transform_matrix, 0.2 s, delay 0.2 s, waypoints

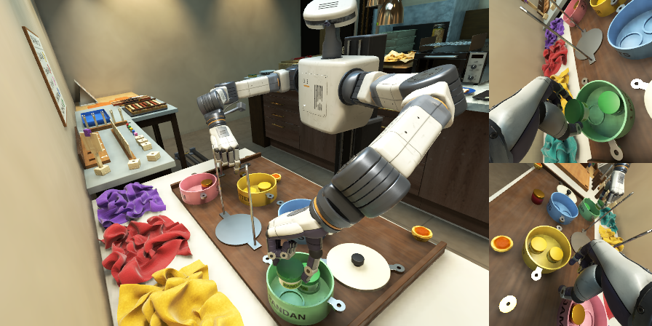R 543 128 108, 0 0 -100, 0 100 0, 29, tips 15 16 124, 15 77 125, 7 43 74, -10 40 66, -21 39 59. L 596 571 109, 22 11 -97, -45 89 0, 29, tips 16 -17 124, 15 -77 125, 6 -44 67, -10 -41 60, -22 -40 55. Base. Camera 768 867 488, -31 -85 -43, -92 38 -10
right matrix: -1.000 0.004 -0.001 0.543 0.004 1.000 -0.003 0.128 0.001 -0.003 -1.000 0.108; gripper: 0.029; thumb: 0.015 0.016 0.124; index: 0.015 0.077 0.125; middle: 0.007 0.043 0.074; ring: -0.010 0.040 0.066; little: -0.021 0.039 0.059
left matrix: -0.867 -0.450 0.215 0.596 -0.438 0.893 0.105 0.571 -0.240 -0.003 -0.971 0.109; gripper: 0.029; thumb: 0.016 -0.017 0.124; index: 0.015 -0.077 0.125; middle: 0.006 -0.044 0.067; ring: -0.010 -0.041 0.060; little: -0.022 -0.040 0.055
base: 0.000 0.000 0.000

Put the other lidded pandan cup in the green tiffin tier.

right matrix: -1.000 -0.003 -0.001 0.543 -0.003 1.000 -0.002 0.128 0.001 -0.002 -1.000 0.108; index: 0.014 0.077 0.125; middle: 0.007 0.044 0.073; ring: -0.010 0.041 0.066
left matrix: -0.866 -0.450 0.218 0.598 -0.437 0.893 0.109 0.574 -0.244 -0.001 -0.970 0.105; gripper: 0.014; thumb: 0.015 -0.022 0.123; index: 0.016 -0.071 0.125; little: -0.021 -0.040 0.055
base: 0.000 -0.001 0.000
